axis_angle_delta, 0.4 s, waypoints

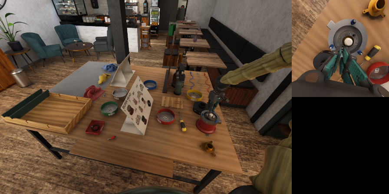R 621 -669 168, 0 0 -100, 5 100 0, 8. Base. Head -16 40. Camera 133 -25 817, 74 -21 -64, -27 -96 0

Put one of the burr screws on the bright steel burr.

position: -0.2 0.1 -1.0; rotation: 0.97 -0.19 0.13 0.1; gripper: 0.0
base: 0.0 0.0 0.0
head: 0.1 0.0
